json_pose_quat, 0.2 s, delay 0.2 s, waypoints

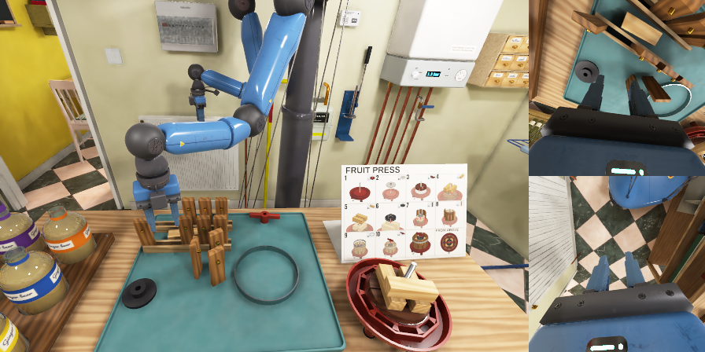R 284 -267 184, 0 0 -100, 0 100 0, 30. L 527 445 176, 0 0 -100, -100 0 0, 45. Base. Camera 507 968 617, -37 -76 -53, -91 41 5
{"right": {"position": [0.284, -0.267, 0.184], "rotation": [0.000, 0.000, -1.000, 0.000], "gripper": 0.030}, "left": {"position": [0.527, 0.445, 0.176], "rotation": [0.002, 0.706, -0.708, -0.002], "gripper": 0.045}, "base": [0.000, 0.000, 0.000]}

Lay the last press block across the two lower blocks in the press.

{"left": {"position": [0.541, 0.400, 0.132], "rotation": [0.002, 0.894, -0.449, -0.002]}}
